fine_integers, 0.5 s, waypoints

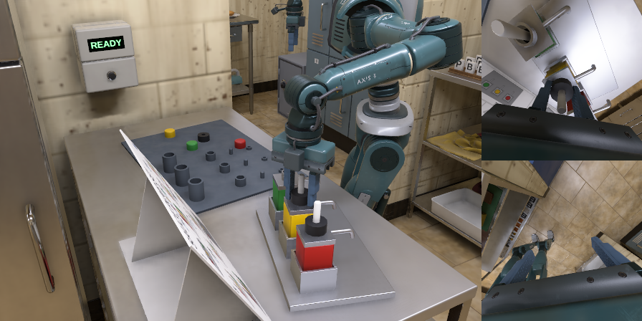R 332 -380 1088, 0 0 -100, 0 -100 0, 110. L 155 696 1022, 0 0 -100, -94 35 0, 38. Base. Camera 74 1440 1475, 24 -86 -45, -97 -25 -2
33193,-37963,108791,-31413,-7,-1,11000,15525,69560,102218,-17929,25754,25,3816,0,0,0

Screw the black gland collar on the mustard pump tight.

33201,-37971,108795,-31411,-4,-4,11000,15524,69553,102218,-18642,25162,56,3219,11,-8,-1
